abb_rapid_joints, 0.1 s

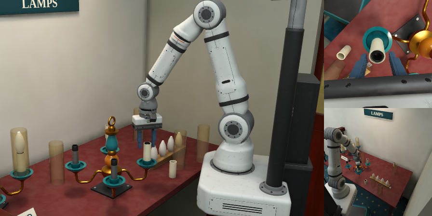R joints 10 13 137 -1 30 50, 402 -64 184, 1 -1 -100, 86 51 0, 45. Torso joints 517. Camera 92 1384 809, 16 -94 -30, -98 -18 4
MoveAbsJ [10.3,13.1,136.8,-1.2,29.5,49.8], vmax, fine, tool0;
g_MoveTo 44.8;
Set_torso [516.5];

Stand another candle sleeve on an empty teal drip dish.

MoveAbsJ [14.2,15.2,132.8,-4.6,29.5,47.1], vmax, fine, tool0;
g_MoveTo 54.8;
